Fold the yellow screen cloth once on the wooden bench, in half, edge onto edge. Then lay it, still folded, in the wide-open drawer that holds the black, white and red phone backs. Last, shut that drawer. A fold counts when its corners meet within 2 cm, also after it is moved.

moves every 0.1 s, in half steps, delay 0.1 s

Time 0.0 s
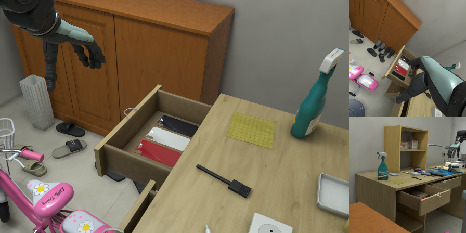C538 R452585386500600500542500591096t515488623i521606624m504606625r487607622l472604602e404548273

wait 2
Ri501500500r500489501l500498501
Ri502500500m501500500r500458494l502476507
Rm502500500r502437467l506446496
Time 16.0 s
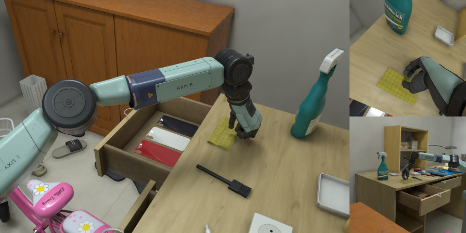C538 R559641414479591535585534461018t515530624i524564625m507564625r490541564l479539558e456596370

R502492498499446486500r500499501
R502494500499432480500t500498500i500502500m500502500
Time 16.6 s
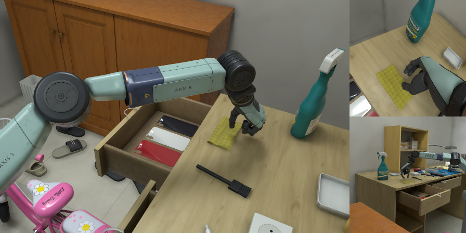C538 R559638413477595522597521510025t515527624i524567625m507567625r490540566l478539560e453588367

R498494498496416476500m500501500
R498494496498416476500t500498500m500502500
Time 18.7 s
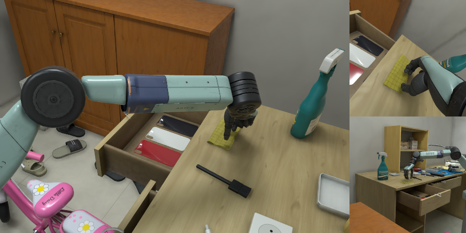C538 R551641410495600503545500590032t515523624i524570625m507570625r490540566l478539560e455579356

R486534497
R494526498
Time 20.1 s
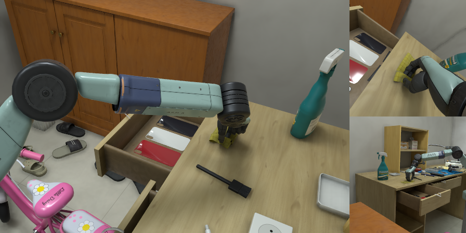C538 R548647409495600503545500589008t516539621i523561624m506562624r490540561l479539555e451576357

Rt500504499r500501497l500500498
Rt500504499i500497499m500497499l500501498
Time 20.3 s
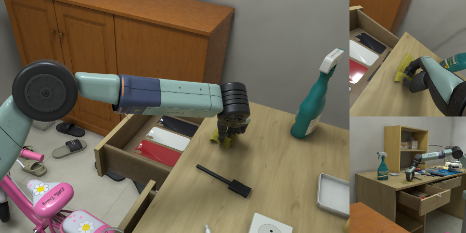C538 R548647409495600503545500589002t516542621i523558624m506559623r490540559l479540554e451576357

Rm500498500r500501498
Ri499498500m500498500l500501499
Rt500503500i499497500r500501499l500501499
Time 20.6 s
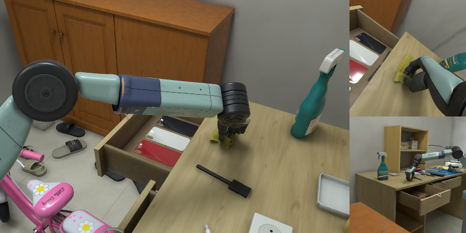C538 R548647409495600502545500589000t516542621i523558623m506558623r490541557l478541552e451576357

Rm500498500
Rt500504499i500497499m500498500r500501499l500501499
Ri500496499m500497499r500501499
Rt500505498m500497499
Rr499501499
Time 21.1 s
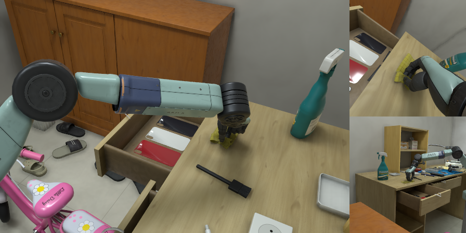C538 R548647409495600503546500589000t516543621i523556624m506556623r490542556l478542551e451576357

hold
Ri499496499
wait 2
R502490502m500497500
R502476504e496502506
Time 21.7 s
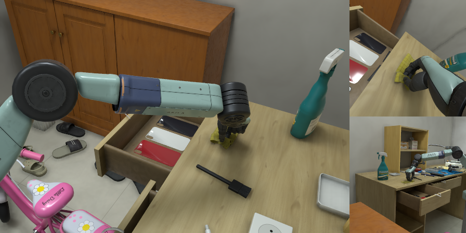C538 R548647409495600503546500589000t516543621i523556624m506556623r490543556l478542551e451576357

R503458512t500506498
R501442520i500496499
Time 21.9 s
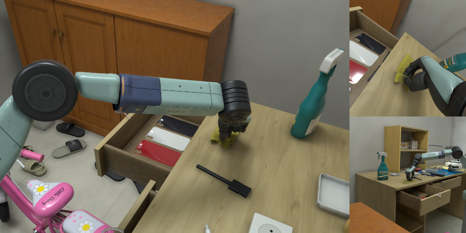C538 R549644410495600503546500589000t516543622i523556624m506555624r490543556l478542551e451576357

R496430534500498500500
R493420549500496500500i500495499m499497499
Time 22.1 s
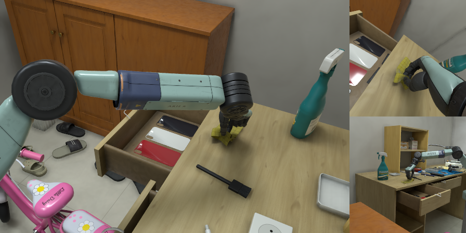C538 R549640411495600502546500589000t516543622i523556624m506555624r490543556l478542551e451576357

R488418561t501507498
R488420563500494500500
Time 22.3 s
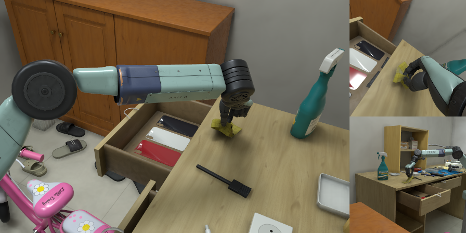C538 R548634415495600502545500590000t516543622i524555625m506554624r490543556l478542551e451577358

R488434555i499495498m500497499
R491450541
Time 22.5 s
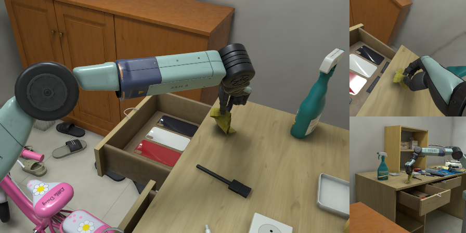C538 R547627420495600502543500590000t516543622i524555625m505554624r490543556l478542551e451578359

R496472524t500508497
hold
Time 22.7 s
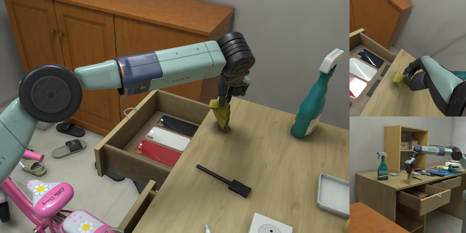C538 R546623424495600502542500591000t516543622i524555625m506554624r490543556l478542551e453580359

hold
Rm500497498
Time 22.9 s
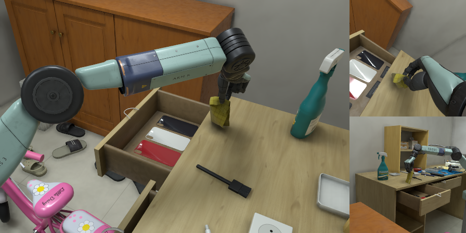C538 R546622424495600502543500590000t516543622i524555625m506554624r490543556l478542551e453580359

hold
hold
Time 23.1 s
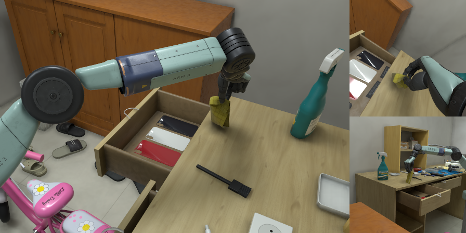C538 R546622424495600502543500591000t516543622i524555625m506554624r490543556l478542551e453580359

hold
hold
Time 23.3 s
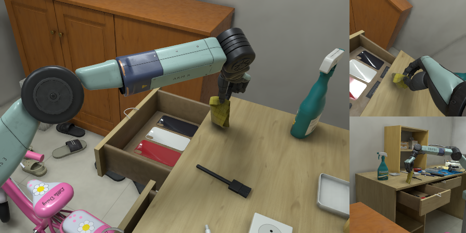C538 R546622424495600502543500591000t516543622i524556625m506554624r490543556l478542551e453580359

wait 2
R487500509
R469502520
R443502540
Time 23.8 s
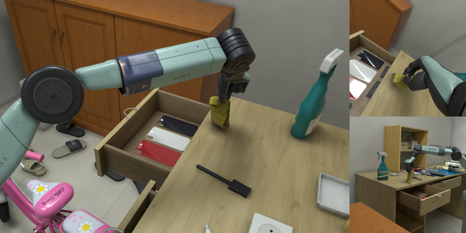C538 R546622424495600502543500590000t516543622i524556625m506554624r490543556l478542551e453580359

R422502557
R405504571e420464534
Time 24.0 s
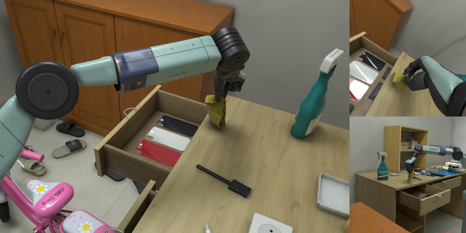C538 R541623428495600502543500590000t516543622i524556625m506554624r490543556l478542551e447576362

R395508575e414466534
R395524577
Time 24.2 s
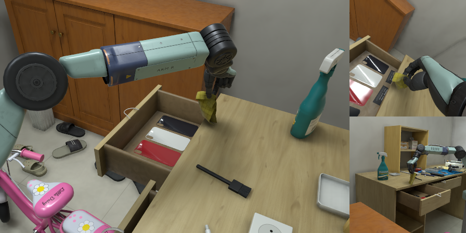C538 R536623432495600502542500591000t516543622i524556625m506554624r490543556l478542551e444575363

R401542573
R418572564498500500500
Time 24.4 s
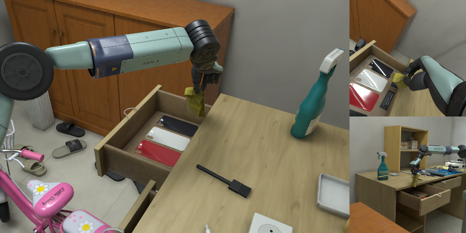C538 R527624438495600503543500590000t516543622i524556625m506554624r490543556l478542551e437572366

R437596550496500502500
R460618537494500502500
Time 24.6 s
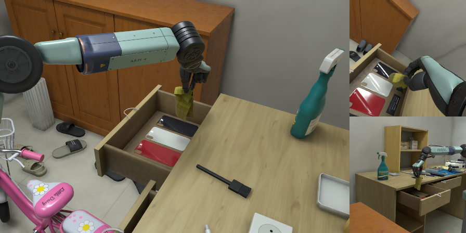C538 R520628444495600502543500591000t516543622i524556625m506554624r490543556l478542551e431571368

R478628524492498503500e498536536
R487628509492500503500
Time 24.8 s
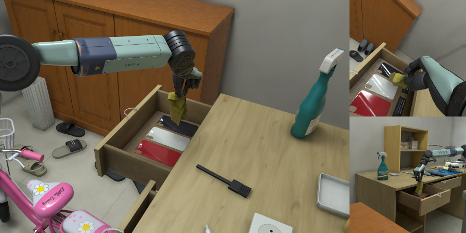C538 R515640448494600500543502590000t516543622i524556625m506554624r490543556l478542551e430574372

R486620495490500505500
R478604475486500507500
